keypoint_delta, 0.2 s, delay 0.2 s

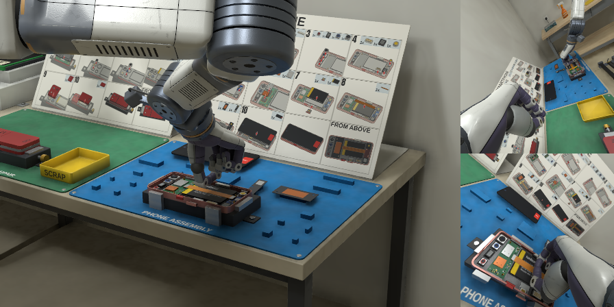R -40 521 1198, 0 100 0, 54 0 84, 0, tips 17 39 106, 19 50 107, 6 45 65, -10 42 58, -21 41 52. L -343 295 1519, 17 98 -11, -94 20 29, 0, tips 14 -39 123, 22 -48 125, 4 -49 124, -12 -51 122, -28 -53 110. Base. Camera 561, 0 36 93, 100 1 0

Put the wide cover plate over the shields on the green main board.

R504497503505501498505501498t500499500i500502500m500500501r500500501l500500501 L500501500t500497499i500498500m500500500r500500500l500500500 B500500500
